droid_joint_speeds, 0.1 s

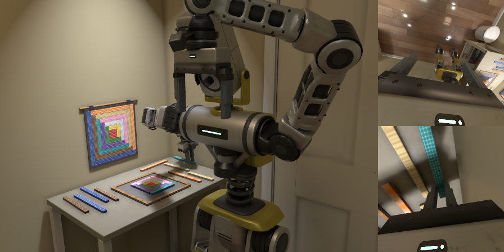R joints 111 110 87 61 -94 -61 -78, -370 -560 45, -19 0 -98, -98 3 19, 19. L joints 159 32 -124 86 -36 105 -136, 358 184 510, 0 0 -100, 0 -100 0, 110. Torso joints 472. Base. Camera 851 624 628, -70 -68 -22, -69 72 -3

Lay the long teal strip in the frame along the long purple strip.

[0.21, -0.93, 0.08, 1.36, 0.19, 0.41, -0.54, 1.00, 0.01, 0.00, 0.00, 0.01, 0.00, 0.00, 0.01, 0.00, 0.000, 0.000, 0.000, 0.00]
